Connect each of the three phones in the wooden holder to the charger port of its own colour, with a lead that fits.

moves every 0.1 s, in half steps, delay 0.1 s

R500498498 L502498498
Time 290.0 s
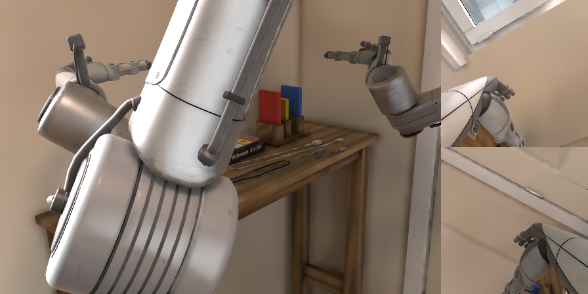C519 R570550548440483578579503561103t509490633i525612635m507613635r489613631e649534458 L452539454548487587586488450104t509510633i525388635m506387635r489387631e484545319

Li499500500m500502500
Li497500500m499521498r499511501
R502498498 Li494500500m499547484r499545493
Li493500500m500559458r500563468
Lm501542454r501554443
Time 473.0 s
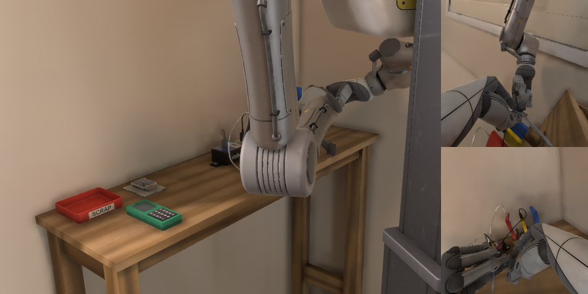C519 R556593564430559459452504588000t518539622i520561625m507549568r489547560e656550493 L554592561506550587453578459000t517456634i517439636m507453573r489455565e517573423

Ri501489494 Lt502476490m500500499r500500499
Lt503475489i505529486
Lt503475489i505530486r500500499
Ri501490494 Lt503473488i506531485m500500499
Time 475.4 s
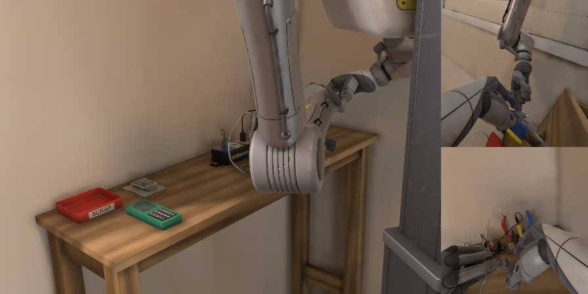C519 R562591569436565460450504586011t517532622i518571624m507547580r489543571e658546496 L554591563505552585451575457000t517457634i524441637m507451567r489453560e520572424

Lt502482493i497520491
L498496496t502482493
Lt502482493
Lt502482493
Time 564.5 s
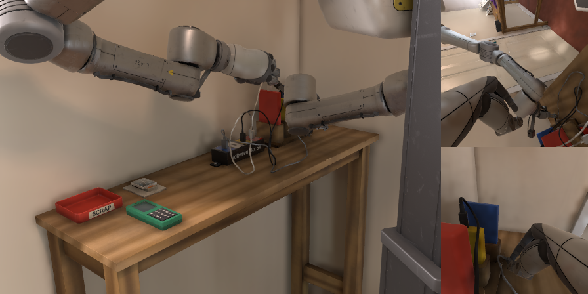C519 R555611591483585550583485554000t517542634i517561636m507548570r489545562e601555491 L519565536529542586405500532005t516464634i517434635m507453580r489457571e425519441

R517466485516502515500t501509497i502490496m500501498
R514470486514500514500t501510497i502488496r500501499
R512476488512500510500t501512495i502487495e534510491
R508486492508500506500t501511496i502489496e520504499
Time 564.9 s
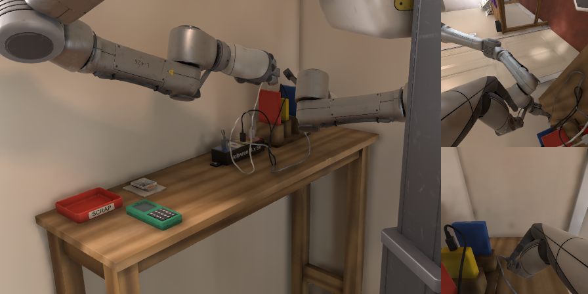C519 R557604588475578558585488552000t517542634i517560635m507549568r489546561e610560486 L519564536529542586405500532005t516464634i517434635m507453580r489457571e425519441

Rt501508497i502491497r500500499
Rt500506499i501493498
Rt500506499
Rt500506498r500500501 L502498498500498500500t500503500i500498500
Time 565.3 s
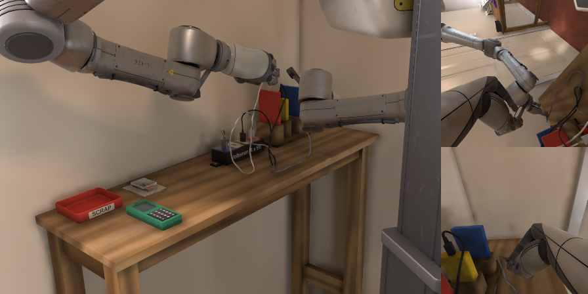C519 R558603588474576560585488551000t517542634i518561636m507549568r489546560e613560486 L519565536529542586405500532005t516464634i517434635m507453580r489457571e425519441

R502496498502498502500t500506498 L504496502496494498500i500497500
R504494496 L508494508492488494500
R506492494502496502500 L510494514488480490500
R508492494502496502500 L511492516486474486500t500501500
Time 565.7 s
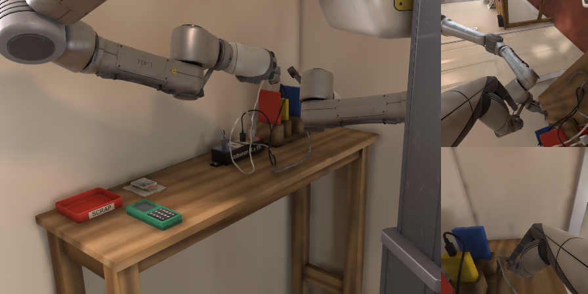C519 R558602588473575560585489552000t517542634i517561636m507549568r489546561e614561486 L520564537525545586404505526009t516467634i517431635m507453581r489457571e425519442

R508490494504496502500 L511490518484472485500
R508490494504496502500 L513490518485470483500
R508488492504494504500 L511490520485470483500
R510488492504494504500 L511492520485470483500
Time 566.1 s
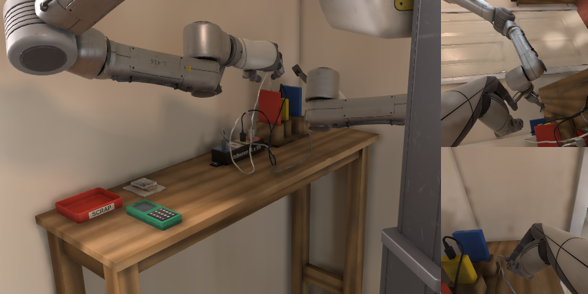C519 R559600587469573561583489555000t517542634i517561636m507549568r489546561e618562484 L521563542513553584402518503009t516468634i517431635m507453581r489457571e428524443

R510486492504494504500 L511490520484470485500
R510486490506492504500 L513490520484470485500
R512484490506492506500 L513490520485472483500e523520521
R512484490506492506500 L511490520485472481500
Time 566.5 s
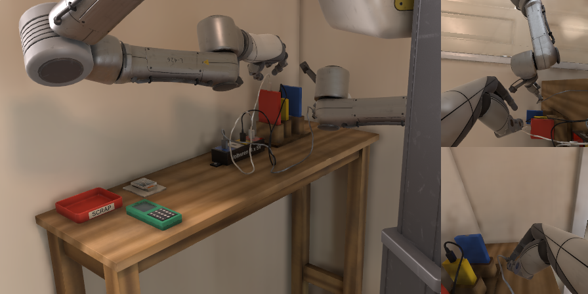C519 R561598585464570562580489559000t517542634i517561636m507549568r489546561e623563482 L523562546502562578407529479010t516468634i517431635m507453581r489457571e433529446

R510484492506492504500 L511490520485472481500
R508484492506492504500 L509492520485472481500
R508486490506492506500 L509492520485472481500
R508486490506492506500 L509490520483474481500
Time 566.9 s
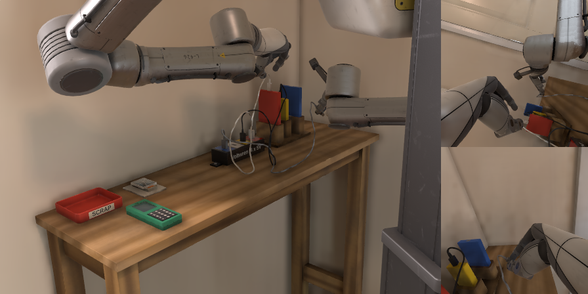C519 R562594584458566562577490563000t517542634i517561636m507549568r489546561e629564480 L524561551496572570418538456010t516468634i517431635m507453581r489457571e438534449

R506484490506492506500 L509490522483474481500
R506484490506492504500 L509492522485472481500
R506484492506492504500 L509492520485472481500
R504484492506490506500 L509492520485474481500
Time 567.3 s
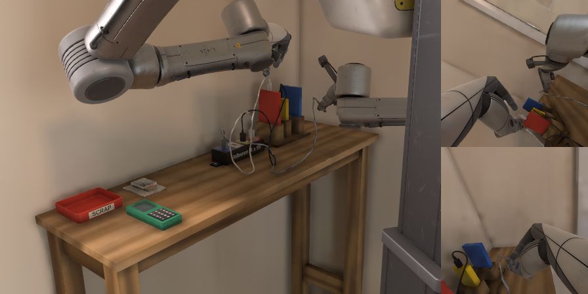C519 R563591582452562562573490567000t517542634i517561636m507549568r489546561e635564478 L526560556494581559435542436010t516468634i517431635m507453581r489457571e445539454

R504484492506492506500 L509490520485474481500
R502486490506492506500e524496501 L511492520483474481500e537512529
R502486490506492506500 L511494520483474481500e537508531
R504486492506492504500 L511494520483474481500e539510529
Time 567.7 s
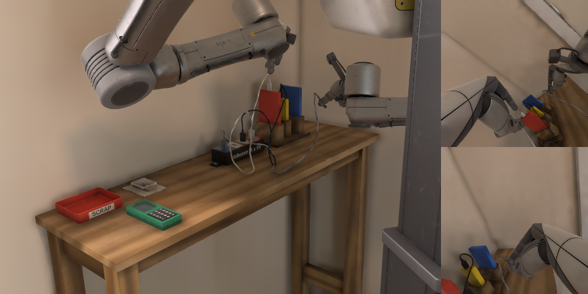C519 R564588580445557561569490571000t517542634i517561636m507549568r489546561e640564477 L528559560497589546456540420010t516468634i517431635m507453581r489457571e453542459

R502486492506490504500 L511494518483472481500e541510529
R502486492506492504500 L511494518483472481500e543510529
R500484492506492506500 L511492520483474481500
R500484492506492506500 L511494518483474481500
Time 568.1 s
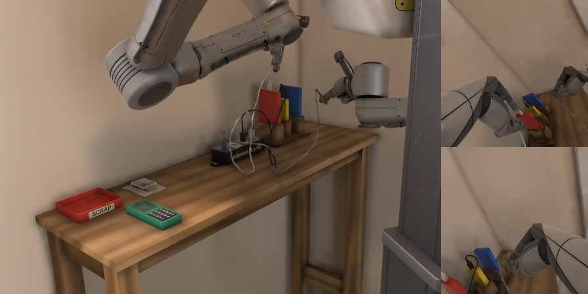C519 R564585579440553560565490575000t517542634i517561636m507549568r489546561e645563476 L531558564502594533479533408010t516468634i517431635m507453581r489457571e461544465

R502488492506492504500 L509496518483474481500
R502488492506492504500 L511496518483474481500
R502488494504494504500 L515498517483474483500
R500488494504494504500 L517502517480474485500
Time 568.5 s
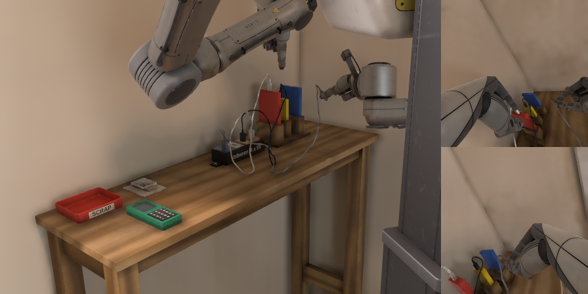C519 R564582578434548558561489578000t517542634i517561636m507549568r489546561e649563475 L533558569511597521502521402010t516468634i517431635m507453581r489457571e471546471

R500490494504494504500 L517504517480474485500
R500492494504496502500 L520504515478474485500
R500492496504496502500 L520504515478474485500
R500492496e496504492 L520506515480474485500e533478533
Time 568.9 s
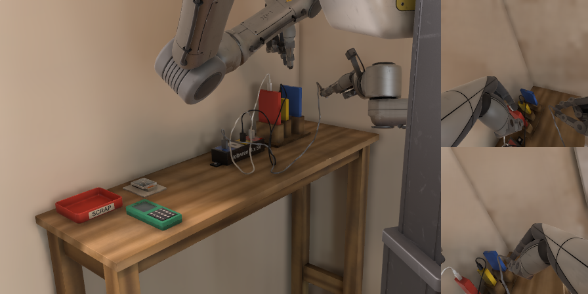C519 R564581577431545557559488580000t517542634i517561636m507549568r489546561e651562474 L538559572520598508523504403010t516468634i517431635m507453581r489457571e482545477

R500494496502498502500e490508486 L520506515480474485500e511462540
R498494496502498502500e490508486 L518506515478474485500e503456542
R500496496e492504494 L518508513478474487500e507454542
Re496502500 L522514511476474489500e511452542
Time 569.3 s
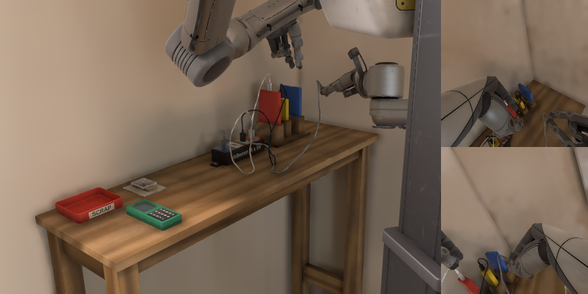C519 R564580577430543556557488581000t517542634i517561636m507549568r489546561e650564471 L543561575530595498541485410010t516468634i517431635m507453581r489457571e486539485

L526518509474474491500e515450542
L526518509474474491500e523452541
L526518509474474493500e537462533
L524520507476476493500
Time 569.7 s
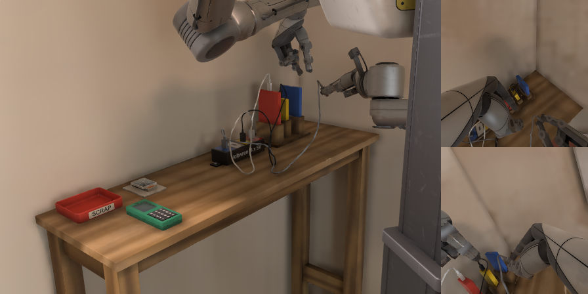C519 R564580576430543556558488581000t517542634i517561636m507549568r489546561e650564471 L549566577538591486556465425010t516468634i517431635m507453581r489457571e489529493

L524520507476476493500
L522518505478478493500
L518512503482484495500
R498498498 L512508500488488498500
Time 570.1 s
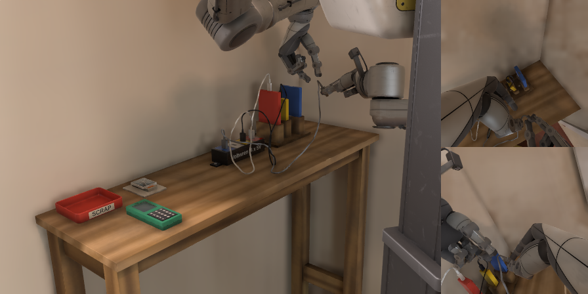C519 R564580576430543556558488581000t517542634i517561636m507549568r489546561e650564471 L554570579546586478565450443010t516468634i517431635m507453581r489457571e500525498

L504502500
hold
L498498496500500500500
L498498496
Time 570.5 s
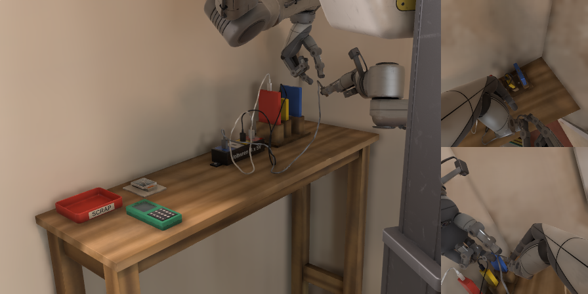C519 R564580576430543556557488581000t517542634i517561636m507549568r489546561e650564471 L556571579548585476567448447010t516468634i517431635m507453581r489457571e504523499

hold
hold
R498498498
R496498498 L496496496
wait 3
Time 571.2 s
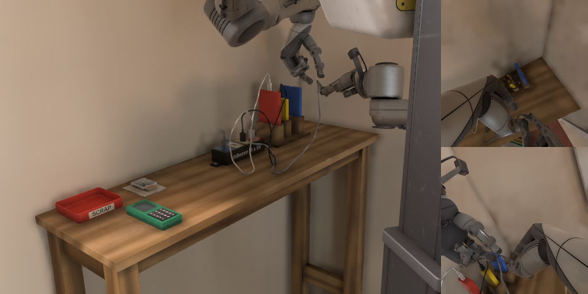C519 R564580577430543556557488581000t517542634i517561636m507549568r489546561e650564471 L555571579548585476567448447010t516468634i517431635m507453581r489457571e504523499

L506506498498498506500
L512514500496496514500
L516518501498496514500
L516520497498496510500
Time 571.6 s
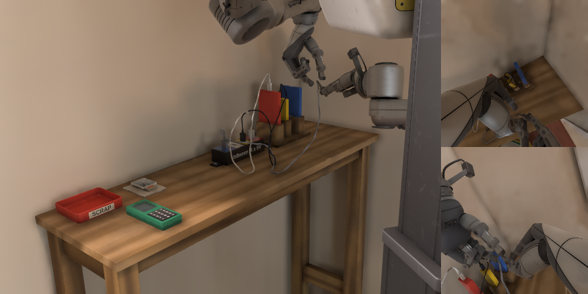C519 R564580576430543556558488581000t517542634i517561636m507549568r489546561e650564471 L557573579544586475570450449010t516468634i517431635m507453581r489457571e508521500

L512518494500498506500
L508514492e512494502
L504510492500500500500e502492504
Le504492504
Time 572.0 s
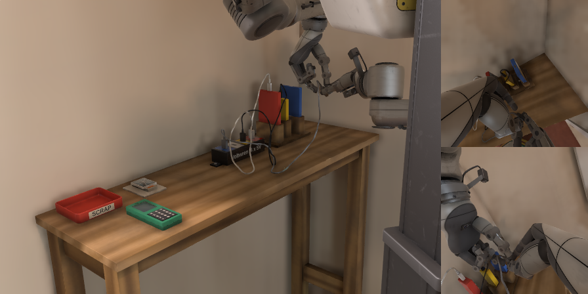C519 R564580577430543556558488581000t517542634i517561636m507549568r489546561e650564471 L560577579540588475573453451010t516468634i517431635m507453581r489457571e513520501

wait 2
Lt500502500i500498500
hold
L496498496t500498500i499501500
Lt501495500i500503500
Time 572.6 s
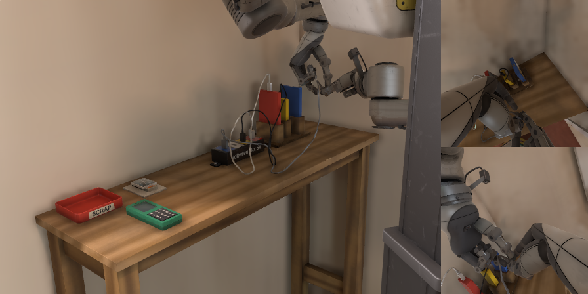C519 R564580576430543556557488581000t517542634i517561636m507549568r489546561e650564471 L560578579540588475573453451011t515469634i517430635m507453581r489457571e513520501

hold
Rt500506498m500500501 Lt501495500i501504500
Lt501495500i500504500
Rt500506498 Lt501495500
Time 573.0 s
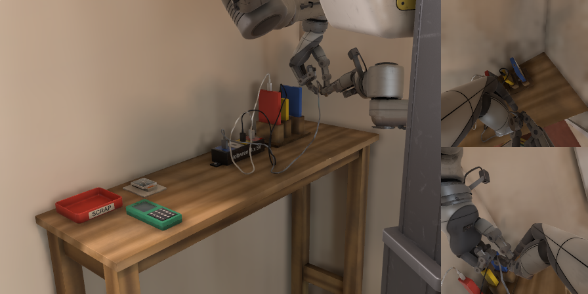C519 R564580577430543556557488581000t517542634i517561636m507549568r489546561e650564471 L560578579540588475573453451006t516466634i517433635m507453580r489457571e513520501

Rt500507498 Lt501494500i500504500
Rt500507498 Lt501494499i500504500
Rt500508497i501491497 Lt501493499i500504500
Rt501510497i502490497m500500499 Lt501493498i501504499
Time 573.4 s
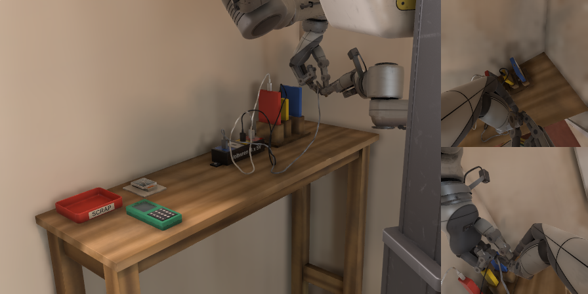C519 R564580577430543556558488581000t517541634i517561636m507549569r489546561e650564471 L560578579540588475573453451002t516463635i517437635m507453580r489457571e513520501

Rt501512496i502488496r500500499 Lt502485495i502511496m500500497r500500497
Rt501513496i503486495 Lt502477491i503518492
Rt501515495i503485494 Lt503476491i504519492m500500496r500500497
Rt501516494i503483493 Lt503476491i504519492m500500497r500500497
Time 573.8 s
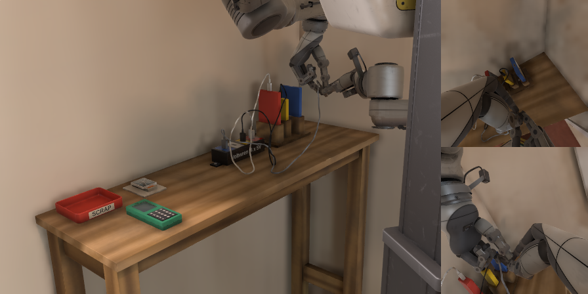C519 R564580577430543556558488581000t517542634i518560636m507549568r489546560e650564471 L560578579540588475573453451000t516462635i517439635m507453578r489456569e513520501

Rt501516494 Lt503476491i503519492m500500497r500500497
Rt501517494 Lt502476491m500500497r500500497
Rt501516494 Lt503476491m500500497r500500497
Rt502517494 Lt503476491m500500497r500499497
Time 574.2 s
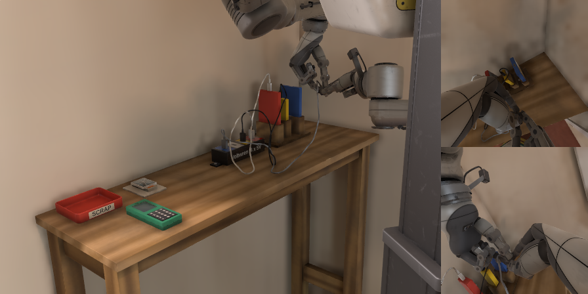C519 R564580577430543557558488581000t517542634i519560636m507549568r489546560e650564471 L560578579540588475573453451000t517461635i518439635m507453575r489456566e512520501

Rt502516494 Lt503476491m500500497r500499497
Rt501512495i501488495 Lt503476491m500500497
Rt500504499i500496499 Lt503476491m500500497r500499498
Rt500499500i500501500 Lt503476491m500499497
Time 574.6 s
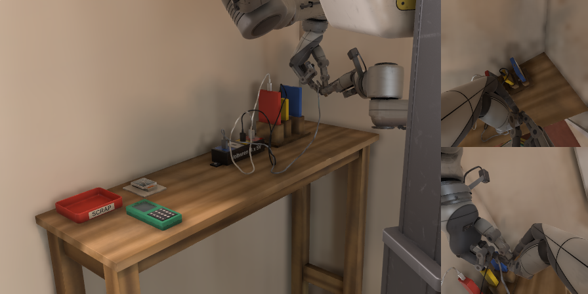C519 R564580577430543556558488581000t517542634i519560636m507549568r489546560e650564471 L560578579540588475573453451000t516462635i517439635m507453571r489455562e512520501

Lt503476491r500499499
Rt500499500 Lt503479493i503516494r499498499
Ri500501500 Lt502481494i502514495
Rt500498500i500503500 Lt502488496i501508497m500499499
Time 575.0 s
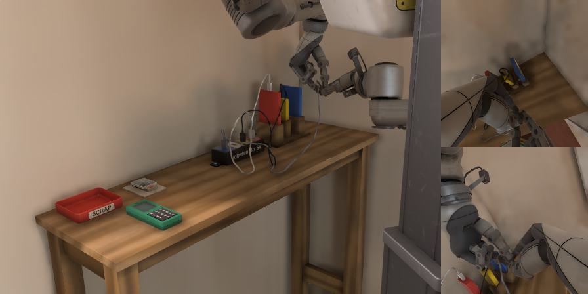C519 R564580577430543556558488581000t517540634i518562636m507549568r489546560e650564471 L560578579540588475573453451000t517461635i517439635m507452568r489454561e512520501

Rt500497499
Ri500503499
Rt500499500i500501500
R498498498500500498500i499501500m500498503r500498504 Lt502490497
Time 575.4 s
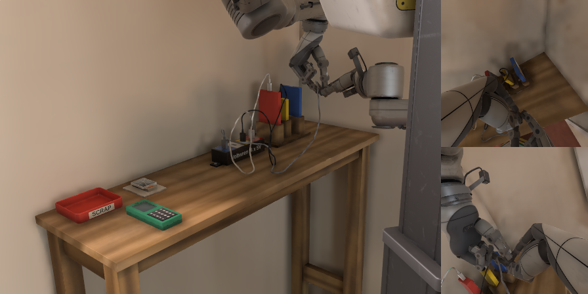C519 R564580577430543556557488581003t516537634i518565636m507549568r489546560e650564471 L560578579540588475573453451000t517460634i517437635m507451567r488453560e512520501

R498496498496502494500t500500501i499500500m500499504r500499506
R496494498492502488500m500499508r500499507
R496492500489504482500t500499500i499500500r500499506
R494492502485504476500i499500500m500500503r500499505
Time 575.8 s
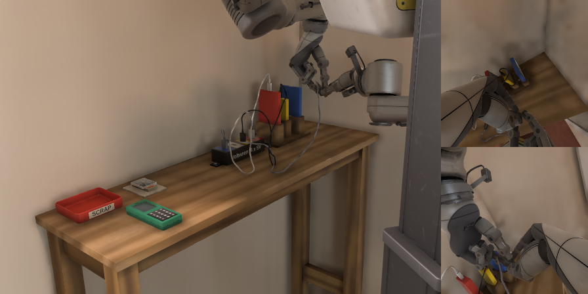C519 R564580576432548556558488581003t516537634i518565635m507547572r489545566e650563472 L560578579540588475573453451000t517460634i517437635m507451567r488453560e513520501

R492494502483504471500m500500502r500499503
R494492502483506471500m500500502
R492492500483506471500r500500501e475484545
R492492500483504473500m500500502r500500501
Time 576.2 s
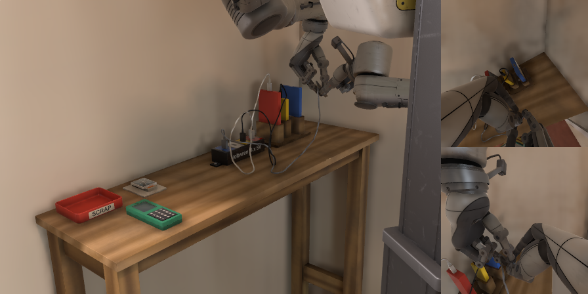C519 R563579577445566551558486580004t516536634i517566636m507547577r489544571e646561480 L560578579540588475573453451000t517460634i517437635m507451567r488453560e513520501

R494494500487504480500m500500502
R496496498490502486500m500500502
hold
hold
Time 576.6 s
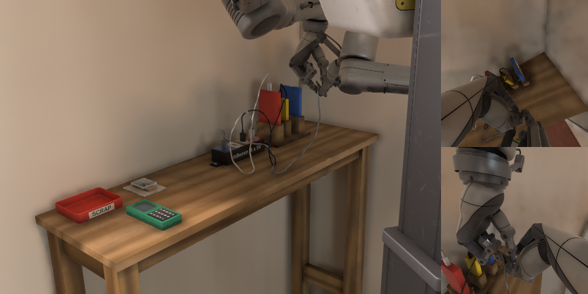C519 R563579577458578545558485580004t516536634i517566636m507547579r489544571e642559486 L560578579540588475573453451000t517460634i517437635m507451567r488453560e513520501

hold
R498498500504494492500
R496500502508488488500t500501500i500498500
R498500500506492492500t501504500i501495500
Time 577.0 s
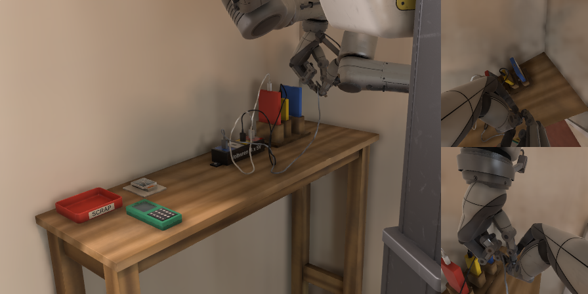C519 R563579577459579545556483581004t516536634i517566636m507547580r489544571e642558487 L560578579540588475573453451000t517460634i517437635m507451567r488453560e513520501

R498498498i501495500
Rt501504500i501494500 Lt501490497i502511496
Rt500504500i500495500
Rt500499500i501494500
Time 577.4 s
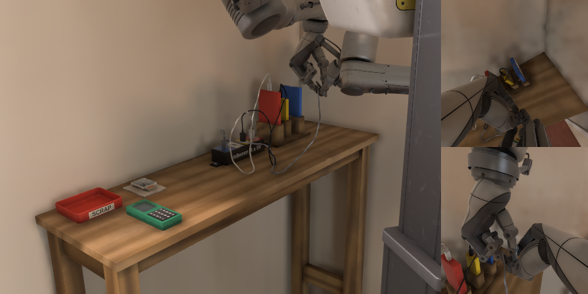C519 R563579578460580546552479583000t517539634i518561636m507547580r489544571e643558487 L560578579540588475573453451000t517461634i517437635m507451567r488453560e512520501

Rt502519493i504480491m500500499r500500498
Rt505538481i508463478m500500497r500500497
Rt508550467i509453462m500500496r500500497 Lt501489497i502512497
Rt508548468i506455464r500500497 L500498496t501487496i502514495
